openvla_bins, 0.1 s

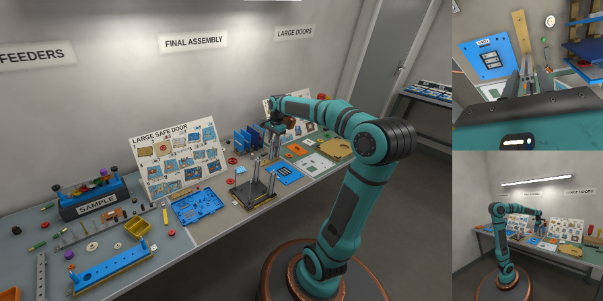R 253 -43 1218, -1 83 56, -56 -47 68, 34. Base. Camera 771, 1 -83 -56

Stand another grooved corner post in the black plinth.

128 128 128 128 128 128 80 128 128 128
